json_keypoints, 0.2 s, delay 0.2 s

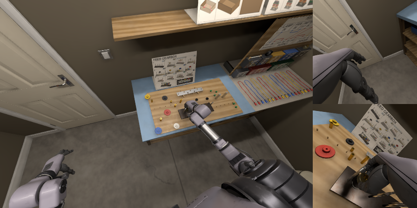R 413 -440 77, 2 -4 -100, 97 -26 3, 26, tips 16 26 124, 22 66 126, 5 67 125, -12 60 122, -31 61 109. L 439 389 206, 0 0 -100, -100 0 0, 96, tips 15 12 123, 26 -105 124, 5 -106 125, -16 -106 122, -40 -102 103. Base. Head -29 62. Camera 216 -31 871, 41 -23 -88, -49 -87 0
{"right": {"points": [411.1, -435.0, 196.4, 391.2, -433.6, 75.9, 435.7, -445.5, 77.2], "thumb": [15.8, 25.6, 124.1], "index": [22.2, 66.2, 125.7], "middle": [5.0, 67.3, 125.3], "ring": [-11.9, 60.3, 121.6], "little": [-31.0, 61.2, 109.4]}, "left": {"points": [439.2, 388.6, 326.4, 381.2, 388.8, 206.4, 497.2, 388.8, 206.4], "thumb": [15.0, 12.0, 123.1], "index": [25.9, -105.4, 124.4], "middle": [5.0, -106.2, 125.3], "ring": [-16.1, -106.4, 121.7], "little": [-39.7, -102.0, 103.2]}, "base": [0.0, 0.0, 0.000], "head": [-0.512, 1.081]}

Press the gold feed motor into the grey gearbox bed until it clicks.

{"right": {"points": [410.3, -434.4, 177.4, 398.5, -435.7, 57.0, 428.6, -443.7, 58.1], "thumb": [19.7, 57.8, 111.9], "index": [20.2, 44.2, 117.7], "middle": [5.0, 54.5, 120.4], "ring": [-12.5, 61.0, 121.6], "little": [-31.4, 61.8, 109.5]}, "left": {"points": [439.3, 388.6, 326.4, 381.3, 388.6, 206.4, 497.3, 388.6, 206.4], "thumb": [15.0, 11.9, 123.1]}, "base": [0.0, -0.2, 0.000], "head": [-0.510, 1.079]}
